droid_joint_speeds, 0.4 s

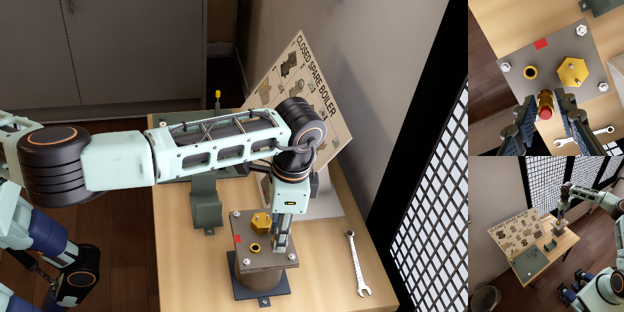R joints 49 72 79 71 -69 86 -155, 623 -146 950, 0 0 -100, 8 100 0, 30. Torso joints 360. Base. Camera 458 -718 1735, 8 71 -70, 100 -7 5

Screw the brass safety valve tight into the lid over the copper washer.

[0.00, 0.00, 0.00, 0.00, 0.00, 0.00, -0.01, 1.00, 0.000, 0.000, 0.000, 0.000]
